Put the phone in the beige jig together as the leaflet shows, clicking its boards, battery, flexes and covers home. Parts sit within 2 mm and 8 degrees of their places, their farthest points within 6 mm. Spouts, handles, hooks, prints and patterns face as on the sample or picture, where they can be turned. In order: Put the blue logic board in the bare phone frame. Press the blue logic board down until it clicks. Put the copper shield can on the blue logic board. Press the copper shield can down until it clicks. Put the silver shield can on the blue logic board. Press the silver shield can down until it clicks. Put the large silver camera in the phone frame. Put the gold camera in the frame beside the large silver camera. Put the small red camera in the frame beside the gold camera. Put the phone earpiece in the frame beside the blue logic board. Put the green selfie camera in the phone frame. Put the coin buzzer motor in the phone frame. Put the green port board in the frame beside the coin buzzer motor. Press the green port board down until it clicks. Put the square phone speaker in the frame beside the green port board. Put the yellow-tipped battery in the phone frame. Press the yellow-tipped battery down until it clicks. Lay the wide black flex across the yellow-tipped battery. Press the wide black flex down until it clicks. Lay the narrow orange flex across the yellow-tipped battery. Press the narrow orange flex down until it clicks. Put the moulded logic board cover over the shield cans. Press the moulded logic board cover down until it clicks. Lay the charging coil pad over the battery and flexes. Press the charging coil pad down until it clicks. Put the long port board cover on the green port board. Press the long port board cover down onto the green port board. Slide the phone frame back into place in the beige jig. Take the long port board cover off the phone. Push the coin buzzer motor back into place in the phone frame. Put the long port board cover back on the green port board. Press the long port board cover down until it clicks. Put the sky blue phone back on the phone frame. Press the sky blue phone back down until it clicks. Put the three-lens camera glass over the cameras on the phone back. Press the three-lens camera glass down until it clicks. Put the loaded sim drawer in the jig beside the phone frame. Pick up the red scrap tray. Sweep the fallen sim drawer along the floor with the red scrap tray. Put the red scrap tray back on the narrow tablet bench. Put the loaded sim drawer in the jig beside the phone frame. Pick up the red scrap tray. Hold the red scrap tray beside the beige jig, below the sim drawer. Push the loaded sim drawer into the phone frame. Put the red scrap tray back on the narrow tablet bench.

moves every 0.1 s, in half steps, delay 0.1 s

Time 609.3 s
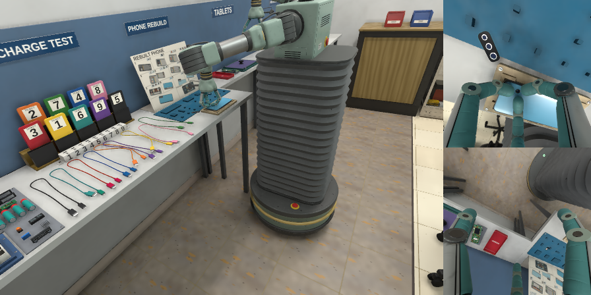C532 R547556650500600500446500416142t500418647i571541647m429541647e604514687 L474622543500600500466500594014t500516632i512492631m486494632e471548474

hold
hold
L499482498500498500500t500506500i505497500m495497500
L496470497500494500500t500508500i507496500m493496500
L488470495500482500500
L483484493500472500500t500503500
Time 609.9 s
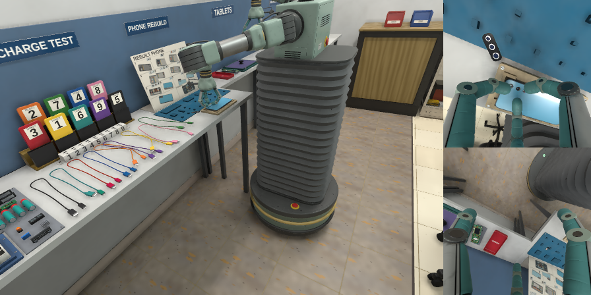C532 R547556650500600500446500416142t500418647i571541647m429541647e604514687 L473619543500600500464500593027t500522633i518489632m482489633e471546474

L475492491500464500500
L471494489500460500500
L468494488500456500500
L469496490500456500500
L469498490500456500500
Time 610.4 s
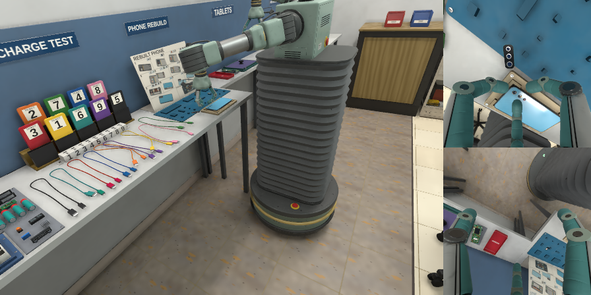C532 R547556650500600500446500416142t500418647i571541647m429541647e604514687 L467617541500600500440500580032t500524633i520488633m480488633e472546472

L469500490500458500500
L469502490499458503500
L469504490499458503500
L472502490500460500500
L475502491500464500500
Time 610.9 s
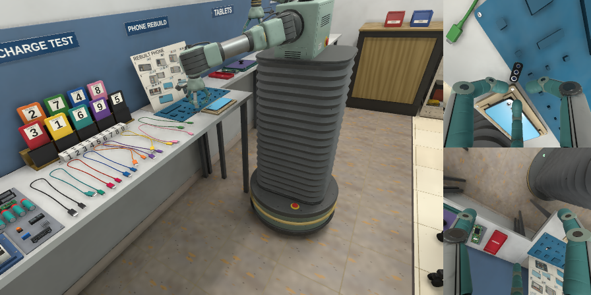C532 R547556650500600500446500416142t500418647i571541647m429541647e604514687 L460618539500600500416500554032t500524633i520488633m480488633e473547471

L481500494500472500500
L488500495500482500500
L495500496500490500500
L499498498
hold
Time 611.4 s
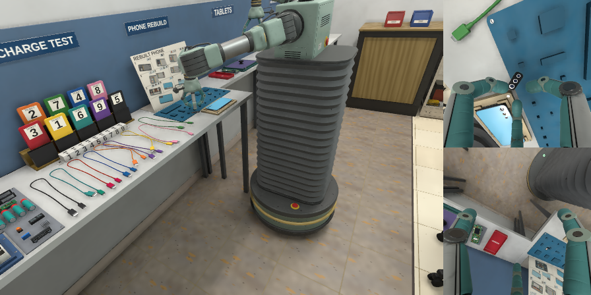C532 R547556650500600500446500416142t500418647i571541647m429541647e604514687 L455619537501600500407500536032t500524633i520488633m480488633e473548470

hold
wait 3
L502508499
L503518501
L503526501
L503526501
